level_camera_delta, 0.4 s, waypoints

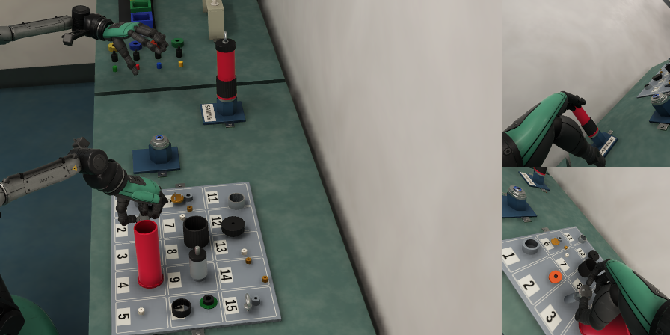R -230 1094 1364, 0 100 0, 88 0 48, 14, tips 18 26 107, 17 66 108, 7 45 64, -10 42 57, -22 41 52. L -278 1030 1956, 64 70 -32, -63 71 31, 96, tips 15 12 123, 21 -106 124, 4 -106 125, -12 -107 122, -28 -104 102. Base. Camera 1184, 0 58 82, 100 0 0

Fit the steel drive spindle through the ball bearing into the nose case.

R500453507500500500486t500503498i501495498m500500500r500500500l500500500 L500500500500500501500 B500499500
